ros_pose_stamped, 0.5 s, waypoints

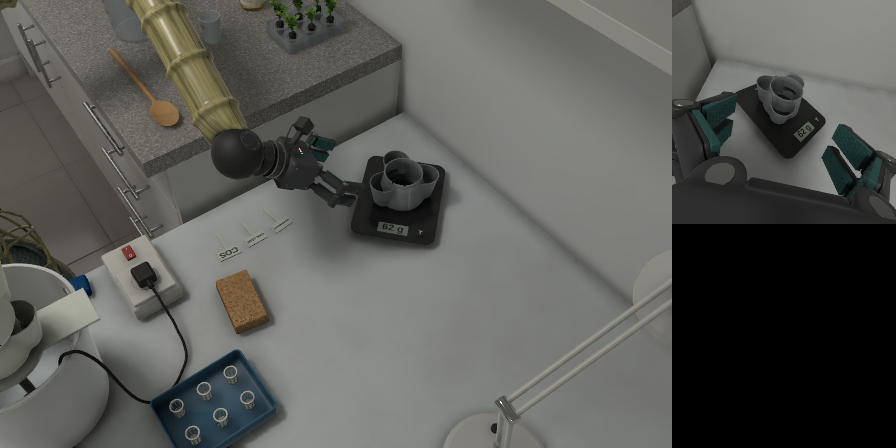R 779 -666 144, 81 -17 -56, -20 -98 0, 112. Camera 286 -1334 1023, 36 51 -78, 81 -58 0
pose: {position: {x: 0.7788, y: -0.6658, z: 0.1442}, orientation: {x: 0.879, y: -0.089, z: 0.466, w: 0.048}}
gripper: {position: 0.1120}

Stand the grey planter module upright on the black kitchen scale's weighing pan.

pose: {position: {x: 0.7746, y: -0.6652, z: 0.1490}, orientation: {x: 0.880, y: -0.089, z: 0.465, w: 0.047}}
